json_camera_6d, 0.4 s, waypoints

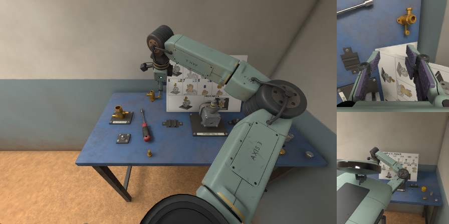R -33 -123 624, -4 44 90, 7 -90 44, 52. Base. Camera 494, 0 -73 -69
{"arm": {"position": [-0.033, -0.123, 0.624], "rotation": [-0.997, -0.083, 0.000, 0.074, -0.895, 0.439], "gripper": 0.052}, "base": [0.000, 0.000, 0.000]}

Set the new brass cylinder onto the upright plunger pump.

{"arm": {"position": [-0.090, -0.149, 0.740], "rotation": [-0.999, -0.030, -0.036, 0.006, -0.848, 0.529], "gripper": 0.052}, "base": [0.000, 0.000, 0.000]}
